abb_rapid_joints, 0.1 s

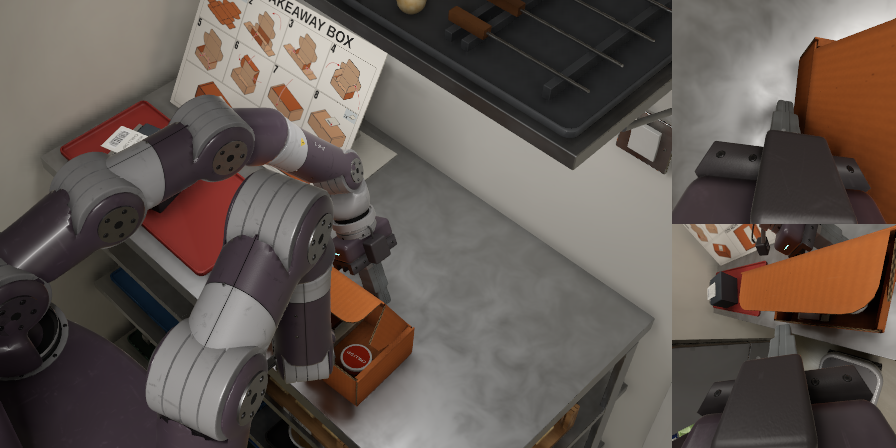R joints -19 17 35 128 -35 -49 43, 380 21 170, 45 61 -65, 33 -79 -51, 0. L joints -8 69 4 66 -140 -47 67, 559 14 49, -5 -47 -88, -100 2 4, 0. Torso joints 802. Base. Camera -165 -621 1311, 46 47 -75, 71 -71 0
T_ROB_R: MoveAbsJ [-18.6,17.0,35.1,127.7,-35.3,-49.2,42.6], vmax, fine, tool0;
T_ROB_R: g_MoveTo 0.0;
T_ROB_L: MoveAbsJ [-7.9,69.4,4.5,66.0,-139.6,-46.6,67.3], vmax, fine, tool0;
T_ROB_L: g_MoveTo 0.0;
Set_torso [802.1];
Set_base [0.0,0.0,0.0];

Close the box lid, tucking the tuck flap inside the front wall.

T_ROB_R: MoveAbsJ [-18.6,17.5,35.6,127.1,-34.7,-49.8,41.8], vmax, fine, tool0;
T_ROB_L: MoveAbsJ [-8.0,67.3,6.1,68.4,-136.8,-43.1,63.4], vmax, fine, tool0;
T_ROB_L: g_MoveTo 4.4;
Set_base [0.1,0.0,0.0];
